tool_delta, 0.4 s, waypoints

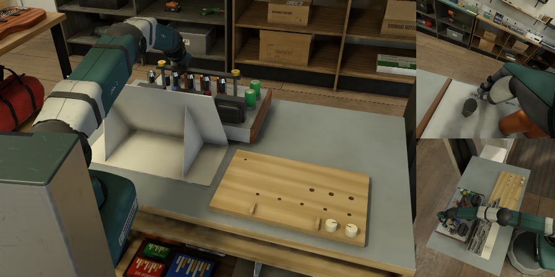R -134 677 1337, -26 95 19, 58 0 82, 0, tips 15 41 124, 23 50 126, 7 51 126. Base. Camera 767, -2 59 81, 100 3 0

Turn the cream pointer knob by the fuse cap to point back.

R498495500500500500500t500504499i499498499m499498498 B500500500
